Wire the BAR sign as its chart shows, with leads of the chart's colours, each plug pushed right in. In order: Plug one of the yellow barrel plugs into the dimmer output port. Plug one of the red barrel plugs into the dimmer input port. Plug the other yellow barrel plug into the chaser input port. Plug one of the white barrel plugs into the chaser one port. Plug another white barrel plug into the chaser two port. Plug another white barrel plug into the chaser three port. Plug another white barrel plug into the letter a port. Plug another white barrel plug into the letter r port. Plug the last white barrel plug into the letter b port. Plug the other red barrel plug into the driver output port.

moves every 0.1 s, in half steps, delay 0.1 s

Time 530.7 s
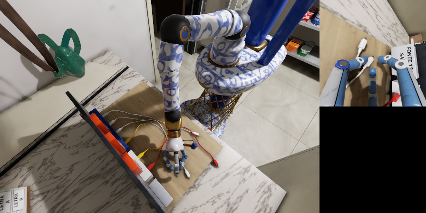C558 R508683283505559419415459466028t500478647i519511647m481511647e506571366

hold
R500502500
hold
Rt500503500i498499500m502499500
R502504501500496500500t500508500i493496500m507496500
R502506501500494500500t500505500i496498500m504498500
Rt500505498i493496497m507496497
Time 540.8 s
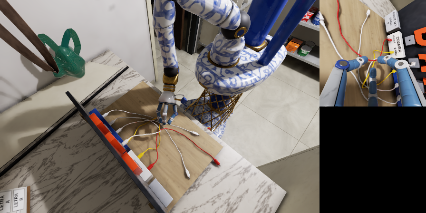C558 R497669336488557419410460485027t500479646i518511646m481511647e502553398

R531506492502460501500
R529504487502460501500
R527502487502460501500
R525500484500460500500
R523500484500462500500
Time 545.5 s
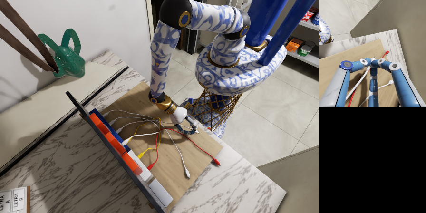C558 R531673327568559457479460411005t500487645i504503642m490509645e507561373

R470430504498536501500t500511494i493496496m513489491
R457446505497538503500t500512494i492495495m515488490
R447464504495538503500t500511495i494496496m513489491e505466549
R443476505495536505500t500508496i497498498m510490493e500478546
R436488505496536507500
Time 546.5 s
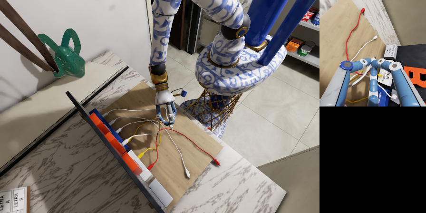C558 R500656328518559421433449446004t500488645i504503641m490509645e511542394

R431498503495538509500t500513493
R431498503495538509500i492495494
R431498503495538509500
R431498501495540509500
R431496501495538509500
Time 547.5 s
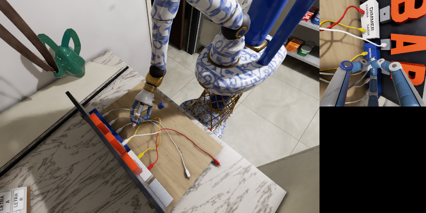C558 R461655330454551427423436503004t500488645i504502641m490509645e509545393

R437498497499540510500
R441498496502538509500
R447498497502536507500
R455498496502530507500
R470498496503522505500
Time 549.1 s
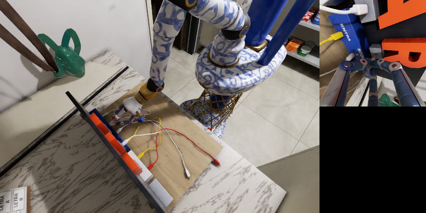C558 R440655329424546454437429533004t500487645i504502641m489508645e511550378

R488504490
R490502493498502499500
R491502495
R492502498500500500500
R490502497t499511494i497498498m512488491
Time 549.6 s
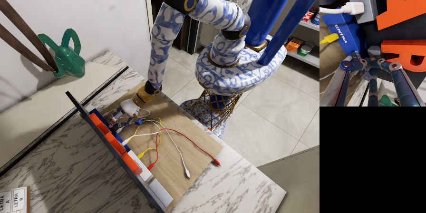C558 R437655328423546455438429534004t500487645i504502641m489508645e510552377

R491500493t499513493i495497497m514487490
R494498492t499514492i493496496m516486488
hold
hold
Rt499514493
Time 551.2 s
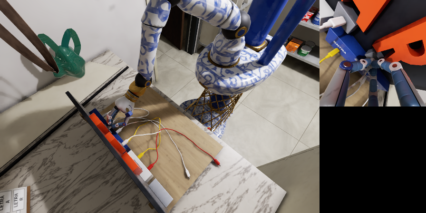C558 R435655326438550440422463550004t500488645i504502641m489508645e502554395

hold
hold
hold
R495502495
R500502500
hold
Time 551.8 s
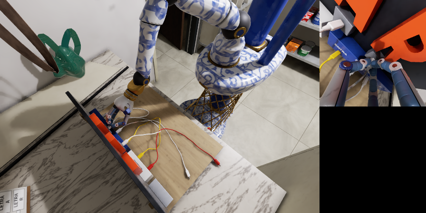C558 R434655326440550438420469552004t500487645i504502641m489508645e500555400

hold
Rt499511495i496497498m512489492
Rt500504498i499499499m504496497
Rt500499500i501500500m499500500
Rt500499500i501501500m499501500
Rt500498500i502501501m499501500
Rt500498500i503502501m498501500
R498500499t500496500i504502501m496501500
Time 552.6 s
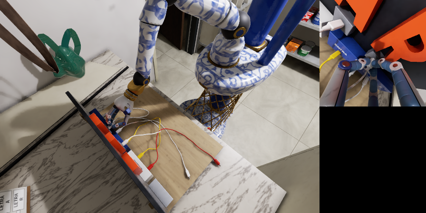C558 R434655326440550438420469552008t500485645i505503641m488510645e500555400

Ri503502500m497501500
Ri504502501
Rt500498501i507504503m497501501
Rt500498501i508505504
R502500501t500498501i507504503m497500501
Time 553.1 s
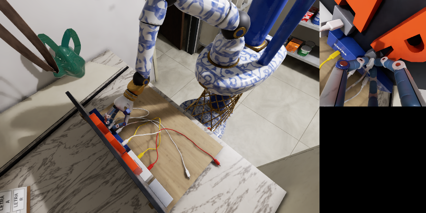C558 R434655326440550438420469552019t500480646i512507644m484511646e500555400

R503498503t500498501i505503502
R509488507
R516478511e514474502
R535468510499494502500e521464506
R553466504499488504500e524462511
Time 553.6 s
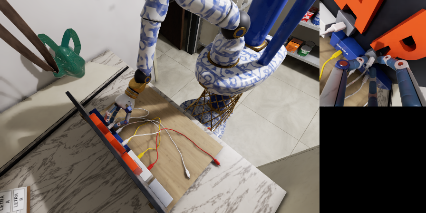C558 R437652328440550437420469551026t500478647i518510646m482511646e502552400

R573480485500480508500m499500500e517476505
R589498465499474512500
R596508454499468512500i501500500
R596510454499468512500
R596510454499466510500
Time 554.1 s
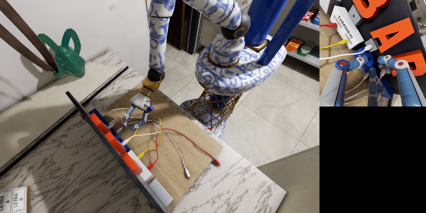C558 R459649321451545425414461533027t500478647i519511646m481511646e505547400

R595512452502464509500
R593512451502462507500
R588512452505462505500
R584512453505462504500
R579512454508460500500
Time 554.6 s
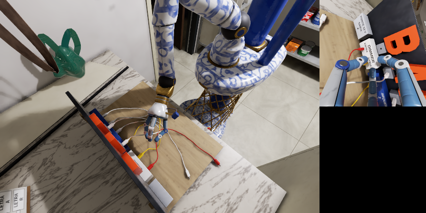C558 R484652308474544414411454503027t500478647i519511646m481511646e505550394

R575514457509460498500
R572514458509462498500
R568520459511462499500
R563530460511462499500e491526474
R558548464511464499500
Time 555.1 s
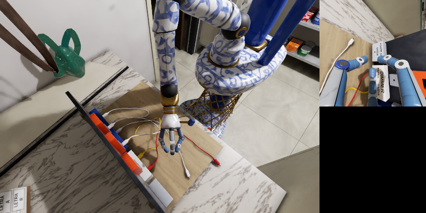C558 R505657296505551414416456468027t500478647i519511646m481511646e504553390

R548562470510468501500
R535568479510474501500
R523568486508480502500
R515554492506486502500
R510536494504490501500
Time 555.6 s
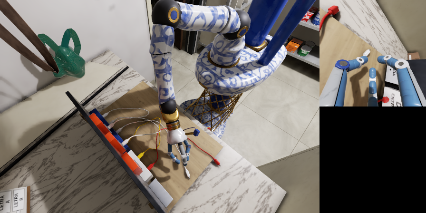C558 R516674289526557422427459445027t500478647i519511646m481511646e500567381

R502516499
hold
R500500500
hold
hold
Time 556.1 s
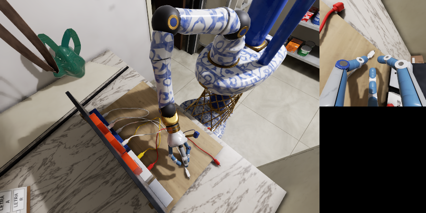C558 R517677289528559424429459443027t500478647i519511646m481511646e500570378

hold
R502500492
R507504483500502500500
R513508470
R515512461500504500500
R514518466
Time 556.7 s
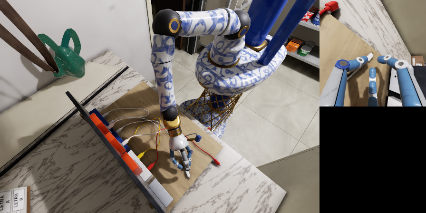C558 R519679284527559424428459443027t500478647i519511646m481511646e500572376

R508522477500502500500
R505524489
R501520496
hold
R498504499
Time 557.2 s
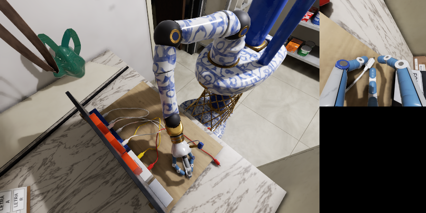C558 R521684280526558423428459444027t500479646i519511646m481511646e501578371

hold
hold
R496504501500498500500t500505500i495498500m504498500
R493506502499494502500t500510500i491495500m509495500
Rt500503499i496498498m504498498
R498504499t500509496i488493494m512492494
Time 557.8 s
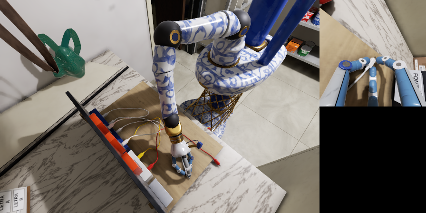C558 R520685280528558424429459443015t500486646i514508647m486509647e501579372

R500502500t500513493i483490489m518489489
R498500501i485492492m515490491
R495488503500504500500t500510495i494497497m511490493
R489476503500510500500t500508496i497498499m509490494
R482458505500518500500
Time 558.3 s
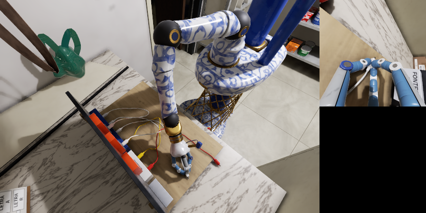C558 R519683280526558423428459444005t500488645i504503641m489509645e501578372

R473444507500526500500
R469440508499532502500
R466446509498536501500
R464454509497538503500t500510495i496498497m511488492
R462462510496538505500t500511494i494496496m513486491
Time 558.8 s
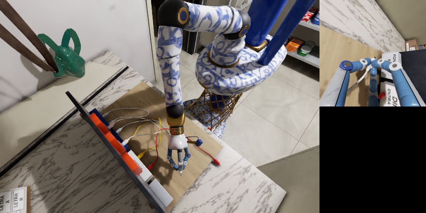C558 R511670282504558419416458466005t500487645i504502642m489509645e505563373

R462468510496540507500t500513493i493495495m514485489
R462472510496540507500
R462472510495540505500
R464472511495540505500
R464472509496540507500
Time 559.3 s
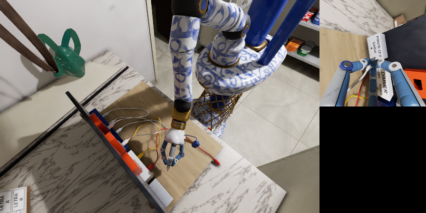C558 R499661286473554421411454499004t500487645i503502641m489508645e516553368

R462472508496540507500
R456476508496540505500
R450478509498538506500i494496496m514485489
R449484511498536506500
R449490511499532504500
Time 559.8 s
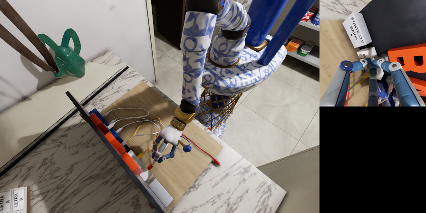C558 R487655289444551434419450530004t500487645i503502641m488507645e524548362

R457494506499524502500
R469498506501514502500m513484489
R484500504t499511494i497498498m511485491
R496500501500502500500t499509495i501500500m508487493
hold
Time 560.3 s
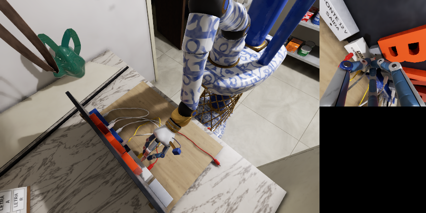C558 R478654291434550443425448541004t500487645i503501641m488507645e526549360

hold
hold
Rt499508496i503502502m506490495
R499500498t499506497i505503503m505492496
R495502495500502500500i501501501m506493496
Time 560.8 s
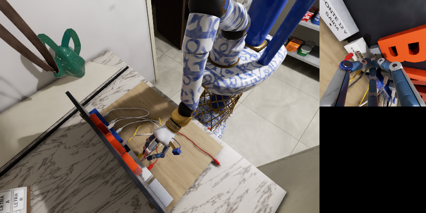C558 R478654291434550443425448542006t500487645i505502642m488507645e526549360

R491502493
R492502492
R491502493
R491502493
R491502495
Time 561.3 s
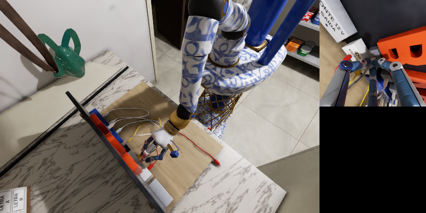C558 R476655289434550444426448542007t500487645i506503642m488507645e526550359

R492504498
R494502498
R493498494t500507497i499500499m507492495
Rt500508496i497499498m508490494
R495498495500500500500t500510495i495497497m510489493
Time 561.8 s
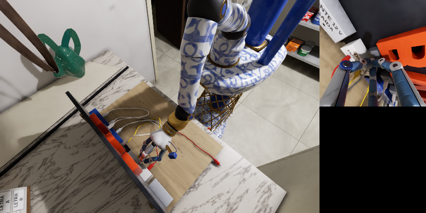C558 R475655288434550444425449542006t500487645i505503642m488507645e526551359

Rt499511494i494497496m511488492
Rt499512494i495497496m512487491
Rt499513493i493496495m514486489
Rm514486490
R494500498495500495500t499513493
R492500498485500485500t499513493
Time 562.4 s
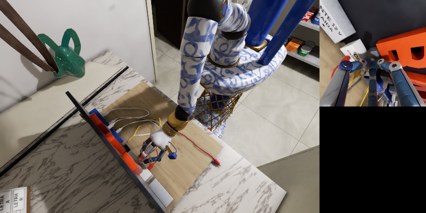C558 R475655288434550444425449542004t500487645i503502640m488507645e526551359

R488500497479500479500
R487502496475500476500
R487502494475500476500
R487502494475500478500
R485502494475500478500
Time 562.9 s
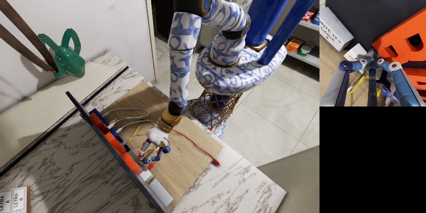C558 R474655288443550435418473550004t500487645i502501640m488506645e517552367

R484504491475498476500
R484502491480498482500t499514493i495496497m515488490
hold
R494502492497500497500
hold
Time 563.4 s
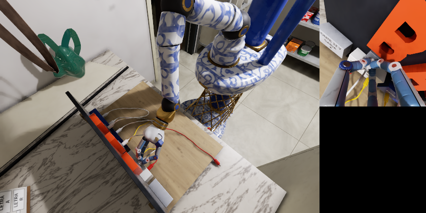C558 R472655288451547427415493552004t500486645i502501639m487506645e508556376

hold
R497502495
R501500498
R501500498
R501500498
hold
